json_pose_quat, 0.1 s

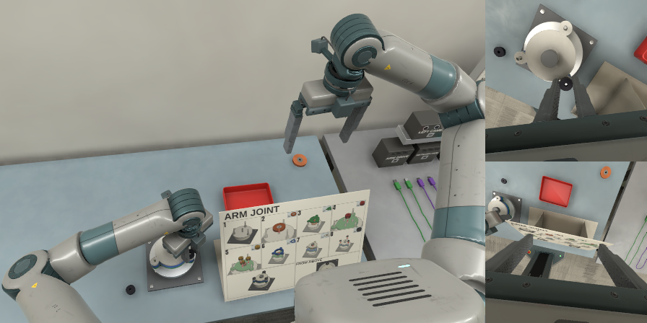R 487 -191 470, 0 0 -100, 0 -100 0, 128. L 445 114 111, 0 0 -100, 53 -85 0, 25. Base. Camera 59 170 1079, 54 -24 -80, -29 -95 9
{"right": {"position": [0.487, -0.191, 0.470], "rotation": [0.000, -1.000, 0.000, 0.001], "gripper": 0.128}, "left": {"position": [0.445, 0.114, 0.111], "rotation": [0.000, 0.961, 0.277, -0.002], "gripper": 0.025}, "base": [0.000, 0.000, 0.000]}

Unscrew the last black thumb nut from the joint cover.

{"right": {"rotation": [-0.001, -1.000, 0.000, 0.001]}, "left": {"position": [0.445, 0.115, 0.111], "rotation": [0.000, 0.857, 0.515, -0.002], "gripper": 0.000}}
